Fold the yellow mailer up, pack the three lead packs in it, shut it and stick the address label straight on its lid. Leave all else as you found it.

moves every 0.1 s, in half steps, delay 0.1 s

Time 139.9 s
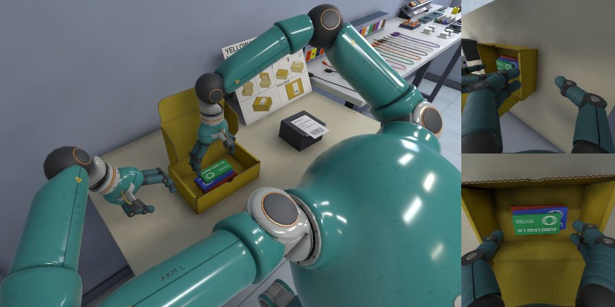C543 R488629391500600500422500438111t500434645i512563646m488562647e553546416 L457626353545582535435557450056t500536646i512464647m488464647e456579263

R500498500
hold
hold
B493501500
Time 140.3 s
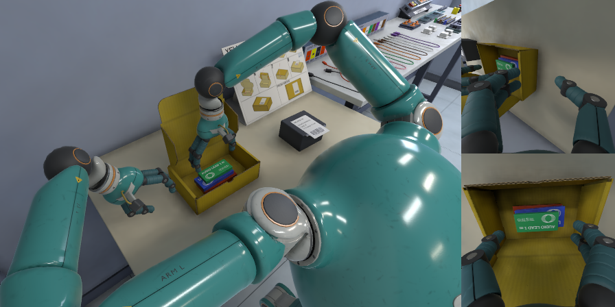C543 R488627391500600500421500439110t500436645i512563646m488563647e554545416 L457626353545582535435557450056t500536646i512464647m488464647e456579263

B479502500
B464504500
R506496492 B453505500
B449505500
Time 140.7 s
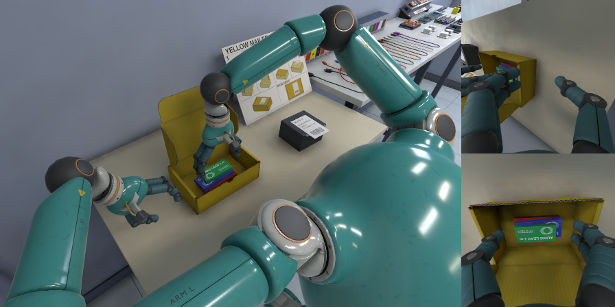C543 R493627382500600500421500439110t500436645i512563646m488563647e558545409 L462626344545582535435557450056t500536646i512464647m488464647e461579256

B452505500
B462504501
B477502501
hold
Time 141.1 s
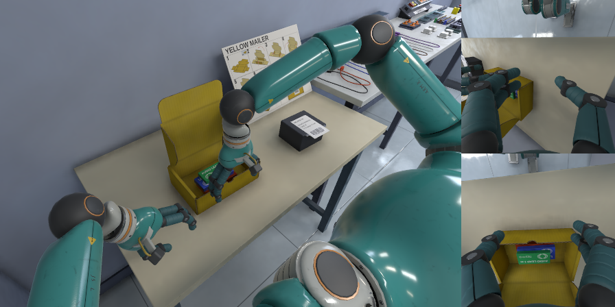C543 R504627364500600500421500438110t500436645i512563646m488563647e569545391 L472625326545582536435557450056t500536646i512464647m488464647e471579238

hold
hold
hold
hold
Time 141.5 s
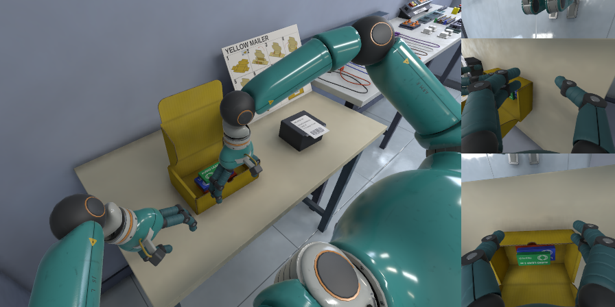C543 R503628365500600500421500439110t500436645i512563646m488563647e569545390 L472626327545582535435557449056t500536646i512464647m488464647e472579237

hold
hold
R492500503507478499500t500504500i500497500m500497500 L480488537503500497500t500497500i500503500m500503500
R484498506516456498500t500512500i500488500m500489500 L462476575507500494500t500495500i500505500m500505500
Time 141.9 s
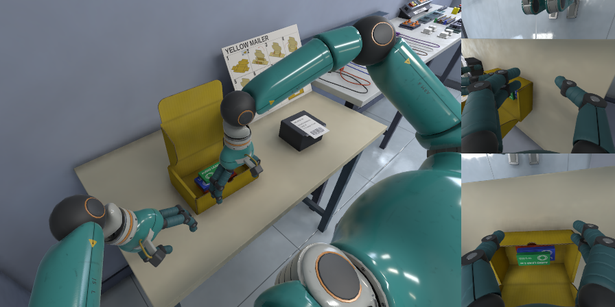C543 R503627365500600501422500437110t500436645i512563646m488563647e569545389 L472625327545582536436558450055t500536646i512464647m488464647e472579237

R482500508520450498500t500512500i500487500m500488500 L456474590508500492500t500495500i500505500m500505500
R484500508520450498500t500509500i500487500m500488500 L457474588508500492500t500495500i500505500m500505500
R484498506519448497500t500505500i500494500m500489500e486516496 L458472586508498492500t500495500i500505500m500505500
R484500506519448497500t500504500i500494500m500495500e485528511 L457472588508498492500t500494500i500505500m500505500
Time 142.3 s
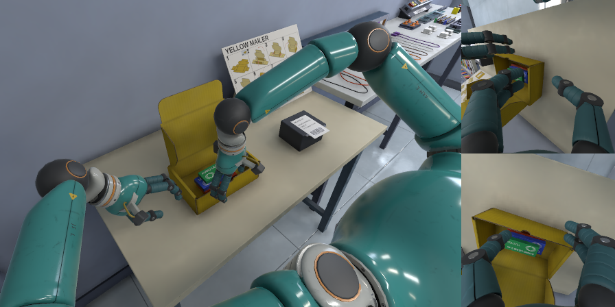C543 R499627367498599515452513413084t500448645i512549646m488549646e566546385 L462619346550577540439564453044t500530646i512469647m488470647e462576253

R484502508519450497500t500506500i500495500m500495500e485534520 L457474588509500493500t500494500i500506500m500505500
R483500510520450498500t500498500i500497500e489528517 L458474586509500493500t500494500i500506500m500505500
R484500508520450498500t500508501i500490500m500489500e492518510 L458474586508498492500t500494500i500505500m500505500
R486500507519450497500t500503500i500499500m500499500e494518510 L458474586508498492500t500494500i500506500m500505500
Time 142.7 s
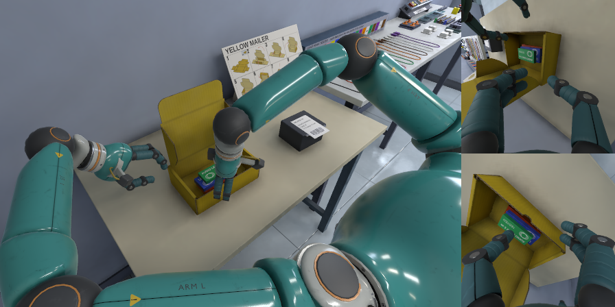C543 R496627369492596528489527404076t500451645i512544646m488543646e563553389 L453613366555571544444571457030t500523646i512476647m488476647e455574272

R485500509519450497500t500501500i500500501m500501500e498512510 L457472588509498493500t500494500i500506500m500505500e495498602
R485500511520450498500t500501500i500503500m500504500 L458474586509498493500t500494500i500506500m500505500
R486500507522452500500t500501500 L469474585510500491500t500494500i500506500m500505500
R486504507522456500500 L483480582510502487500t500494500i500506500m500505500
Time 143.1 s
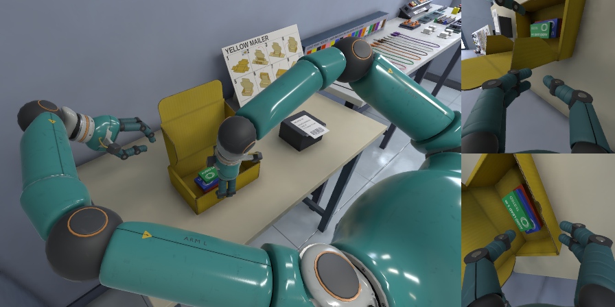C543 R492627371481591537526541413070t500455646i512542647m488542647e562555390 L444607385559564548449577462017t500516646i512483647m488481647e454575295

R488508508524460504500e501504507 L517484574515504480500t500494500i500506500m500505500
R489512506531462509500e497512507 L556494564518508473500t500494500i500506500m500505500
R492520503539474516500e488518497 L576500557519510469500t500494500i500506500m500505500
R496526500542488524500e478520480 L580502553519510469500i500506500m500506500
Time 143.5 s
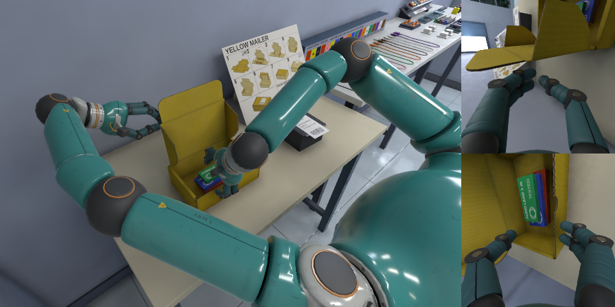C543 R489628373467583545546556431070t500456646i512543646m488543647e563555391 L448604399570551551459586471005t500509646i512489647m488486647e456581314

R498520499528496520500 L555500534513506479500i500505500m500506500
L521500511506502492500m500506500
R500500500501500503500 L502500501t500497499i500503499m500502499
Lt500493496i500506497m500505497
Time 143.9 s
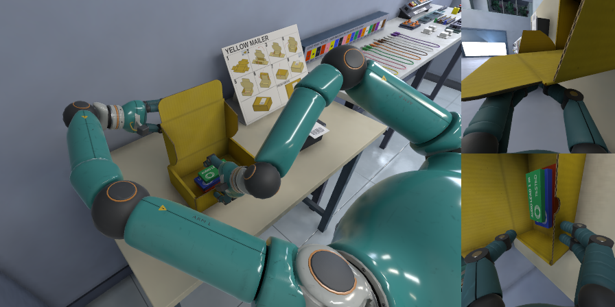C543 R489632373454567559541574447070t500456645i512543646m488543647e559558388 L460603407579534551471594481000t500506646i512495647m488494647e456585316

Lt500489494i500509495m500507496
Lt500487493i500511495m500509496
Lt500492496i500508497m500506498
R499500502 Lt500499499i500502499m500500501
Lt500499500i500502499
Lt500499500
Lm500501499
Li500502499m500500499
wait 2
Lm500501500
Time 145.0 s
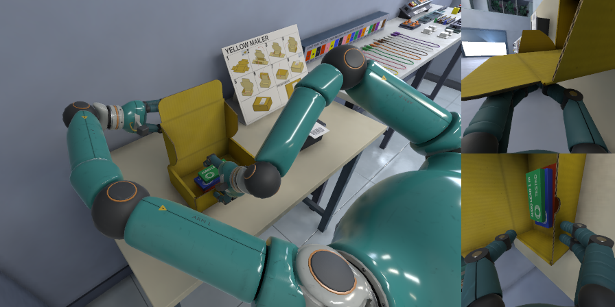C543 R489632373454567558541574447071t500456645i512543646m488543647e559558388 L460603407579534551471594481000t500504645i512496646m488494646e456585316

L506498490499500502500
R499502502 L521494465495504507500
R500502504 L533494447493506512500
L536502450491506516500
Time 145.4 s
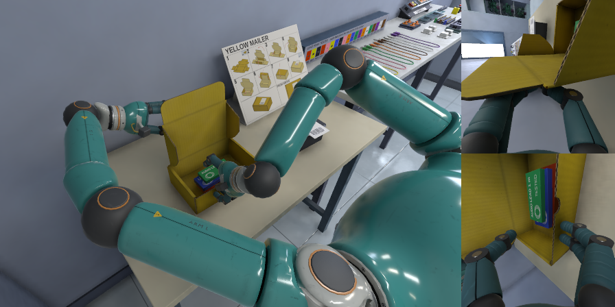C543 R489632373454567558541574447071t500456645i512543646m488543647e559558388 L463603402578538549468592480000t500504645i512496646m488494646e455583311

L533510457489506515500
L531516463489508515500
L527520466490508518500i500503499
R501502498 L526524470490508518500
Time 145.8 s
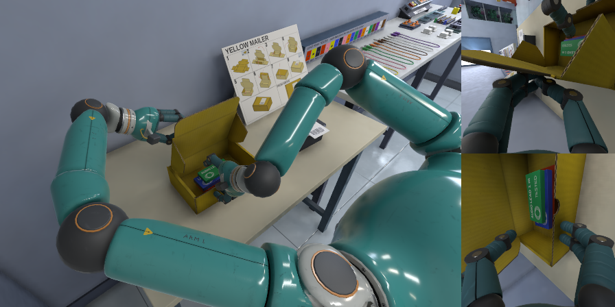C543 R489632374454567558541574447071t500456645i512543646m488543647e560558388 L471605393575551542456586475000t500504645i512495647m488494646e453578300

R501510498504500502500 L522524472491506516500
R502524496508500506500 L522526474492506514500
R502532494511500509500 L521528476493506512500e502488486
R502532494513500510500 L517524481494504508500
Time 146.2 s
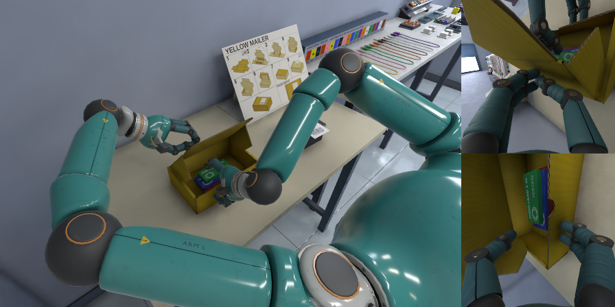C543 R489636373452563561539578450071t500456645i512543646m488543647e558560387 L476611386570562535445579472000t500503645i512495647m488494646e453576294

R503524497510500508500 L513522484
R501514498 L510522487
R510496491495500496500 L506518490
R538472472477500482500 L504510495t500497499
